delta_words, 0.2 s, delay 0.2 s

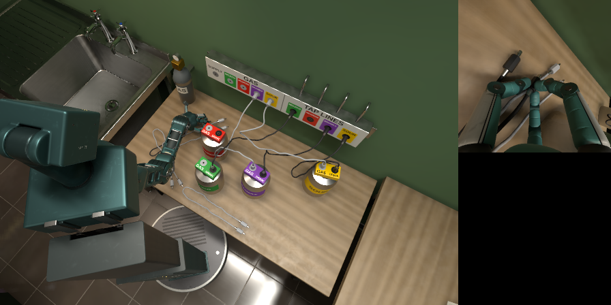R -163 1257 738, 60 72 35, 75 -35 -57, 12, tips 0 -17 152, 7 4 148, -15 9 151. Base. Camera 1293, -2 91 41, 100 2 0

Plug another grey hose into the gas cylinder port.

R up 10 close 12t500519490i488493492m523487486 B500500500
